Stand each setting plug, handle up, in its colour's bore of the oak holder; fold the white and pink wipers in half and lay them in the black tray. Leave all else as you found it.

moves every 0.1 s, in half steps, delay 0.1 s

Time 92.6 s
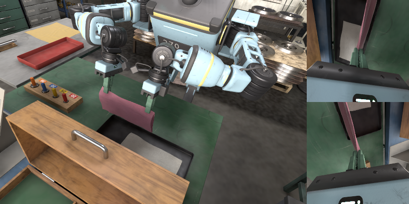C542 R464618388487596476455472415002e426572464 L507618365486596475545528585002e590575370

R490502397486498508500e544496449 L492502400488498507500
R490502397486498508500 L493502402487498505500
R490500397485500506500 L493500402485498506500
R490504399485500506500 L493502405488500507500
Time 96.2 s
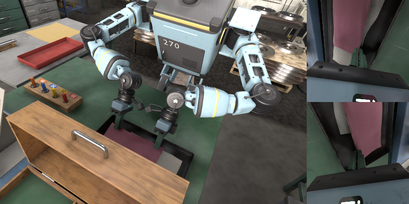C542 R476654374479588457461452421002e438591454 L520653352479588457540548579002e607595373

R503482505498500501530 L505482504498500501529
R508466514 L508466514
R512450525502500499521 L511452523502500499521
R519442536503500498500 L516442535
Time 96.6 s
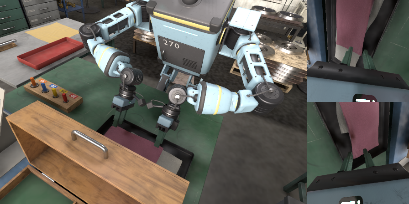C542 R477648376478588457461452422039e436590455 L521647354478588457539548578038e609593372

R523440542505500497504 L521438543505500497504
R529440557509500495500e487466505 L530440554511500496500e515468494
R535442568515500494504 L534442566515500494504e510464494
R535444572518500492500 L538444573517500490500
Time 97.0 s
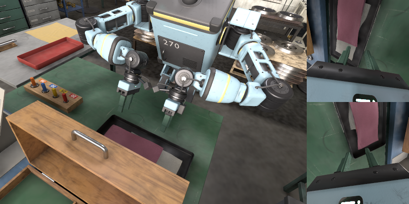C542 R483634387481590461459457419048e433583457 L526634365480590462540543581048e612587371

R534448570518500492500 L535446572517500490500
R529458557515500494500 L529458557514500492500
R521472539510500497500 L521472539510500494500
R511486519505500497500 L509486520
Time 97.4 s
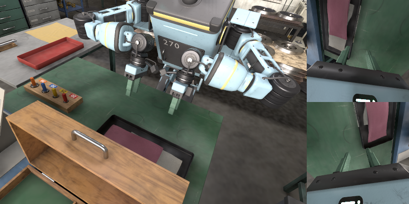C542 R490624401486595472458468415048e432578457 L533623379486595472543532585048e613582370

hold
R500500500
hold
L500500500
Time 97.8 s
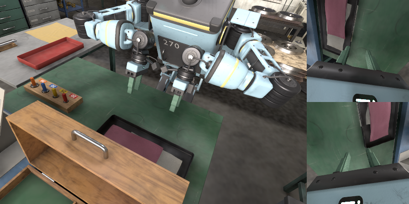C542 R491623402487595473457470415048e432577457 L534622380487595473543530585048e613581370

hold
hold
hold
hold
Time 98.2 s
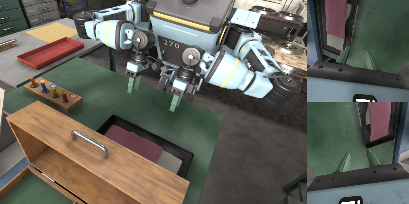C542 R491623402487595473457470415048e432577457 L534622380487595473543530585048e613581370

hold
hold
hold
hold
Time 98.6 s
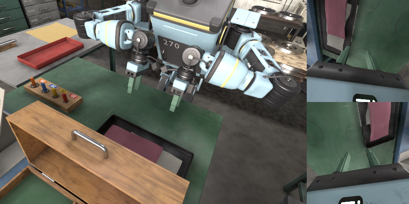C542 R491623402487595473457470415048e432577457 L534622380487595473543530585048e613581370

done
